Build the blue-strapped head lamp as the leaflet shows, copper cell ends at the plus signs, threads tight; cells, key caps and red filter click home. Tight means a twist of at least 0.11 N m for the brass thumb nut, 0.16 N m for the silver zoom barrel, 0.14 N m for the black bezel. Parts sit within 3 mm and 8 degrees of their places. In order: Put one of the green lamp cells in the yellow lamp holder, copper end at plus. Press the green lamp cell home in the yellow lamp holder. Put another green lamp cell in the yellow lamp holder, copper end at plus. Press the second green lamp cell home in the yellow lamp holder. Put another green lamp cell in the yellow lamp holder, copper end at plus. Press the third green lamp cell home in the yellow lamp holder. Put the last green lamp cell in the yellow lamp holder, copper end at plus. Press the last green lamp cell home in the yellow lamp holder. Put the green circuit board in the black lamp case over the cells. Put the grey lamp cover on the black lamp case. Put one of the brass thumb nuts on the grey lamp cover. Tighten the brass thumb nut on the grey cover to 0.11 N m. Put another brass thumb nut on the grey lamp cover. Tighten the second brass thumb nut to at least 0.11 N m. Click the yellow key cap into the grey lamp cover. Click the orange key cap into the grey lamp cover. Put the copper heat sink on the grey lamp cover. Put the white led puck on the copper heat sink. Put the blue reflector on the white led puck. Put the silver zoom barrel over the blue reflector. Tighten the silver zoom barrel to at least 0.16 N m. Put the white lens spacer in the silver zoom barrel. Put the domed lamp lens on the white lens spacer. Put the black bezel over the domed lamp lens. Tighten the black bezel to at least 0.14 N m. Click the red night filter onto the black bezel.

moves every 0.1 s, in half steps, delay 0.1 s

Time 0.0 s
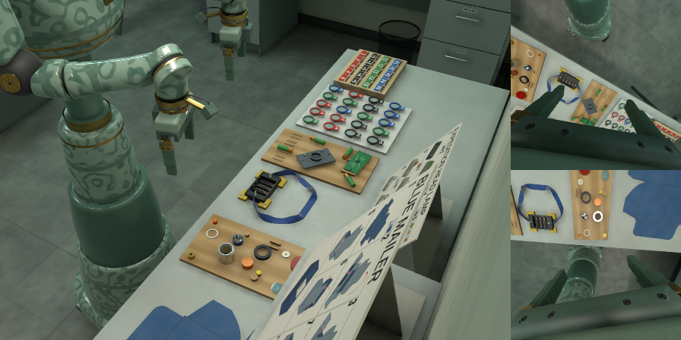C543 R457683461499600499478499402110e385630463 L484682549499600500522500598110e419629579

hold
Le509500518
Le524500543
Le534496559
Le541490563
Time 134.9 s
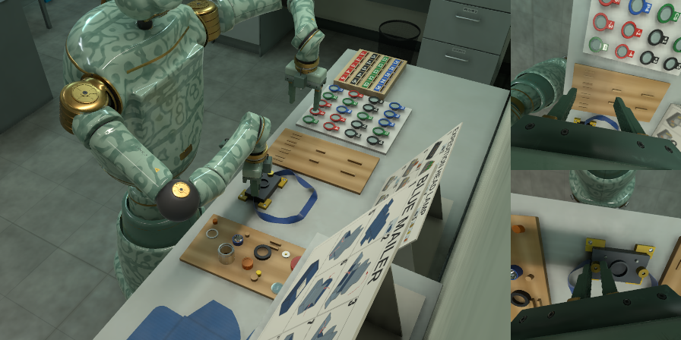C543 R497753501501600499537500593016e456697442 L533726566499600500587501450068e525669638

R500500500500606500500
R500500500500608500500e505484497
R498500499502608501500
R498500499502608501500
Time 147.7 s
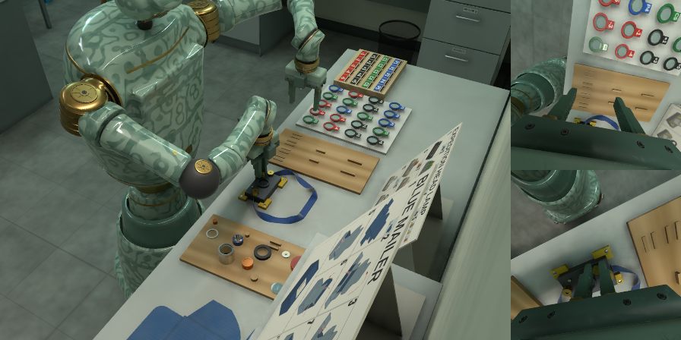C543 R501754520500600499567500574022e466697457 L533726566499600500587501450068e525669638

hold
hold
hold
R500488500
R495476496
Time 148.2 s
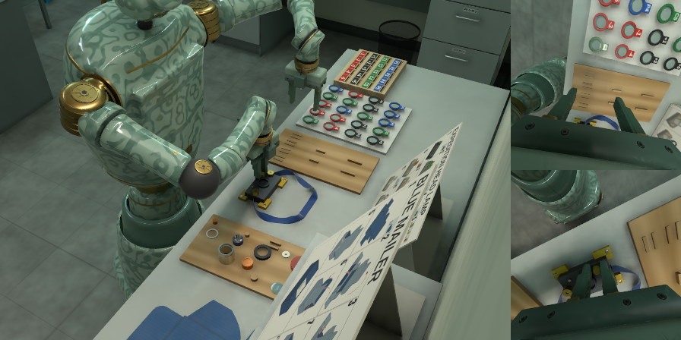C543 R501753520500600499567500574018e466696457 L533726566499600500587501450068e525669638

R481468475500496500500
R459466449500492500500
R442474425500490500500
R428486408499488502507e434494410
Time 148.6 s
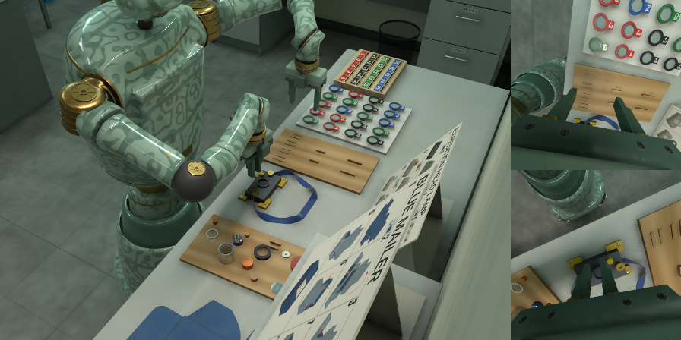C543 R493747510501600500563500578018e461691445 L533726566499600500587501450068e525669638

R424496401499486502500e418504409
R422504400499486502500e406506414
R425512405499486502500e396508423
R432518411499486502500e392512437
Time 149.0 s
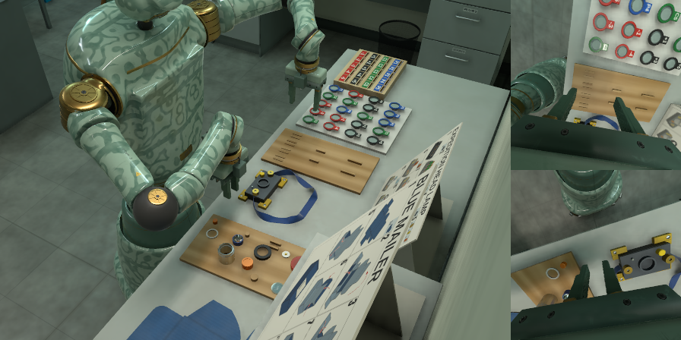C543 R477747489501600500555500584025e440693426 L533726566499600500587501450068e525669638

R448524433497490501500
R465528459
R483518480499498502500
hold
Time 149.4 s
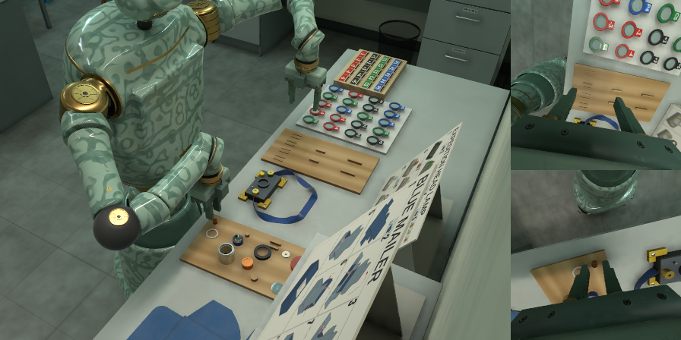C543 R468752479500600500551500586025e426695420 L533726566499600500587501450068e525669638

hold
hold
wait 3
R499514502
R499526502
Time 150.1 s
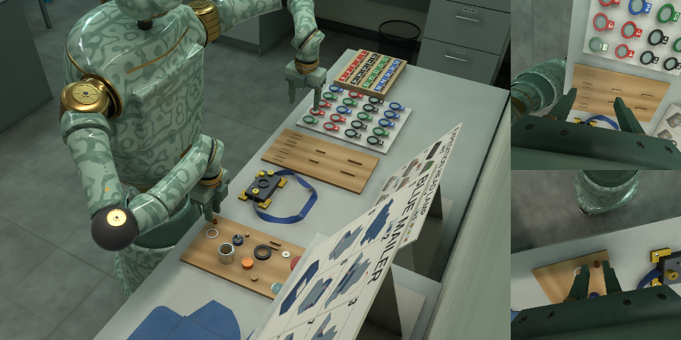C543 R468752478500600499550501586025e426696421 L533726566499600500587501450068e525669638

R499524502
R500516500
R500508500
hold
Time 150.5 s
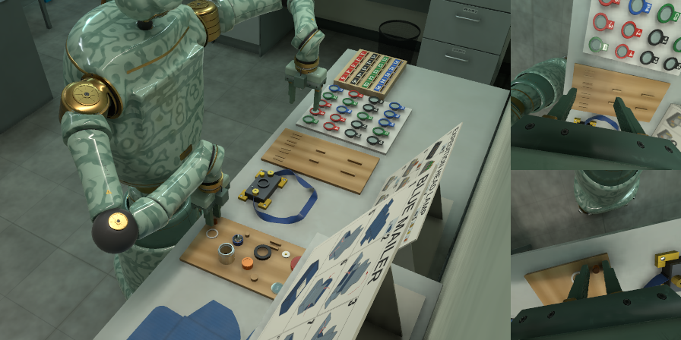C543 R468757479499600499550501586025e426699421 L533726566499600500587501450068e525669638

hold
R500498500500500500493
hold
hold
